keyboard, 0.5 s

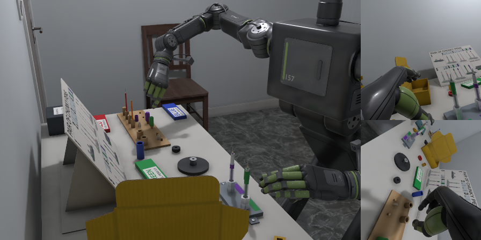R -98 462 1217, -37 93 -5, 14 0 -99, 12, tips 14 27 125, 15 66 126, 6 44 74, -10 40 66, -21 39 59. L 219 477 698, -72 61 32, 69 66 30, 96, tips 15 12 123, 21 -106 124, 4 -106 125, -13 -107 122, -28 -104 102. Base. Camera 600, 0 40 92, 100 1 0

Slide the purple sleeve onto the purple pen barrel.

R> a62 f18 w101 e7 l2 x1
